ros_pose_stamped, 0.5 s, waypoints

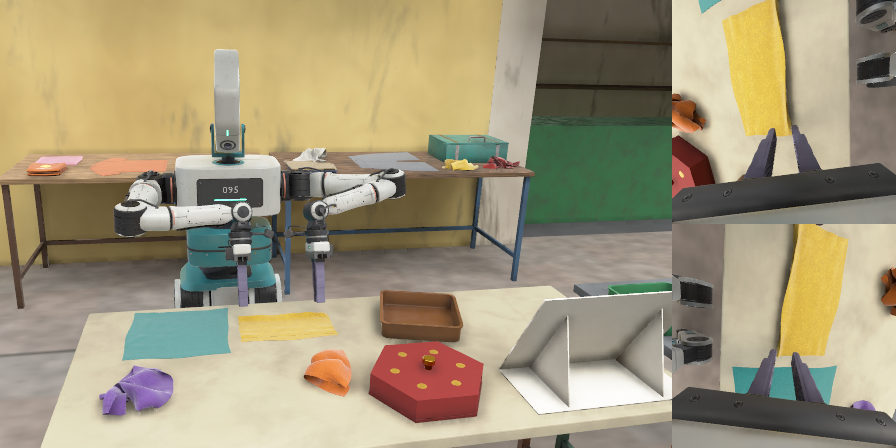R 390 16 856, 34 0 -94, 94 -2 34, 28. L 397 239 855, 34 0 -94, -94 -1 -34, 28. Base. Camera 2008 -117 1606, -93 23 -30, 23 97 4
right_pose: {position: {x: 0.3901, y: 0.0157, z: 0.8560}, orientation: {x: 0.704, y: 0.689, z: 0.123, w: 0.121}}
right_gripper: {position: 0.0282}
left_pose: {position: {x: 0.3968, y: 0.2390, z: 0.8551}, orientation: {x: -0.700, y: 0.693, z: -0.122, w: 0.121}}
left_gripper: {position: 0.0284}
base: {forward: 0.0000, left: 0.0000, turn_left: 0.000}

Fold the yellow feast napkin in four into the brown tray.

right_pose: {position: {x: 0.3906, y: -0.0255, z: 0.8760}, orientation: {x: 0.704, y: 0.689, z: 0.122, w: 0.121}}
right_gripper: {position: 0.0342}
left_pose: {position: {x: 0.4080, y: 0.2209, z: 0.8651}, orientation: {x: -0.790, y: 0.595, z: -0.108, w: 0.103}}
left_gripper: {position: 0.0333}
